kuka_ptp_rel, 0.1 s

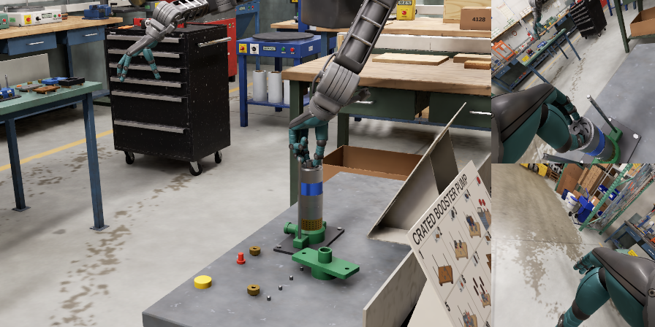R joints 67 44 -79 99 -138 67 -119, 612 -173 291, 0 0 -100, 100 0 0, 96, tips 15 -12 123, 21 106 124, 4 106 125, -13 107 122. L joints -7 102 -48 77 -12 60 51, 291 629 208, 0 0 -100, -39 92 0, 26, tips 15 -26 124, 24 -67 126, 6 -67 125, -10 -40 66. Torso joints 470. Base. Camera 772 2033 663, -22 -93 -30, -97 23 -2

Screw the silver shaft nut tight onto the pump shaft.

L: PTP_REL {A1 1.22, A2 1.30, A3 -2.68, A4 2.19, A5 4.62, A6 -3.62, A7 0.69}
L: GRIP(25.9)
